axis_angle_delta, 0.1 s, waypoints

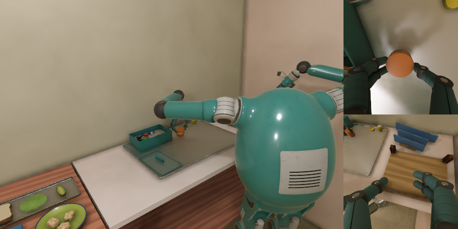R 476 -192 256, 41 49 -77, 76 -65 0, 53, tips 0 -36 145, 12 34 147, -12 35 147. L 463 423 61, 1 0 -100, 32 -95 0, 49, tips 0 32 145, 12 -34 147, -12 -33 147. Base. Camera -920 487 689, 94 -1 -35, -3 -100 -6

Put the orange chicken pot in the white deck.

right position: 0.1 0.0 -0.1; rotation: -0.98 0.17 -0.06 0.3; gripper: 5.3; thumb: 0.0 0.1 0.0; index: 0.0 0.0 0.0; middle: 0.0 -0.1 0.0
left position: 0.0 0.0 1.8; rotation: -0.22 0.92 -0.32 0.1; gripper: 3.5; thumb: 0.0 -2.9 -1.1; index: 0.0 2.7 -0.7; middle: 0.0 2.6 -0.7
base: 0.0 0.0 0.0
